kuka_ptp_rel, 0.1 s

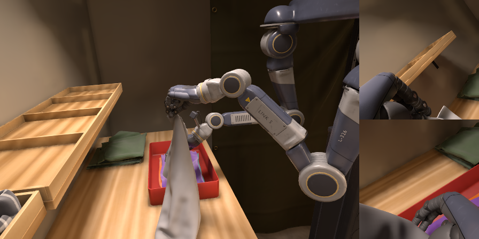R joints 13 -9 -9 98 18 -38 50, 498 -148 137, 43 67 -61, 74 -64 -19, 27, tips 15 25 124, 23 67 125, 6 67 125, -10 40 66, -21 39 60. L joints -22 21 -14 111 3 -61 3, 489 -90 364, 44 -32 -84, -68 49 -55, 0, tips 14 -44 124, 25 -51 126, 6 -45 123, -11 -43 56, -22 -42 51. Torso joints 712. Base. Camera 529 587 596, -8 -93 -35, -99 11 -6

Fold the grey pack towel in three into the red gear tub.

R: GRIP(19.4)
R: SET_thumb({thumb_x 0.0, thumb_y 1.4, thumb_z 0.0})
R: SET_index({index_x 0.0, index_y -1.7, index_z 0.0})
R: SET_middle({middle_x 0.0, middle_y -1.7, middle_z 0.0})
